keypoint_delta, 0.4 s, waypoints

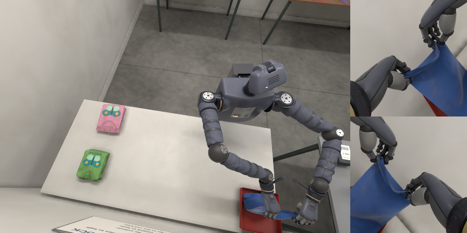R 521 1024 -110, 1 87 -49, 20 -48 -86, 0, tips 15 44 123, 21 57 125, 4 57 125, -13 53 122, -27 55 110. L 658 1025 -134, -17 88 -45, 48 47 74, 0, tips 16 -43 122, 21 -57 125, 4 -58 124, -12 -55 122, -28 -56 109. Base. Camera 1298, 0 91 42, 100 -1 0

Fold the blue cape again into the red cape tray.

R499503497500500499500500499t501508497i499492497m500498499r500501500l500500500 L499503497501499498501499498t500495498i500506498m500501500r500499500 B500500500
